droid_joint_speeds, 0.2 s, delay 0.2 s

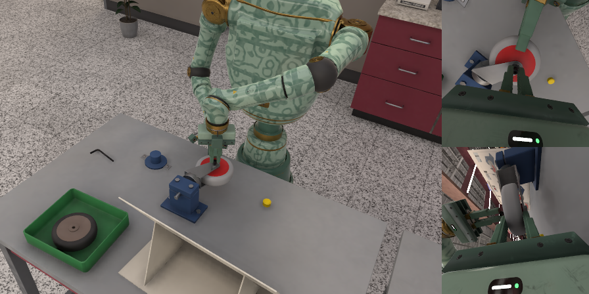R joints -4 20 -41 102 -94 -21 25, 426 -49 83, 90 44 0, -1 0 -100, 32. L joints 98 0 -116 74 124 -78 123, 470 -26 134, 0 0 -100, -50 87 0, 10. Torso joints 415. Base. Camera 1335 371 966, -71 -31 -64, -44 89 6

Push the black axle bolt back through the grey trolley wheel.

[-0.01, -0.01, 0.02, 0.01, 0.03, 0.02, -0.04, 1.00, -0.06, 0.03, 0.09, 0.00, -0.06, -0.08, -0.44, 1.00, 0.000, 0.000, 0.000, 0.00]
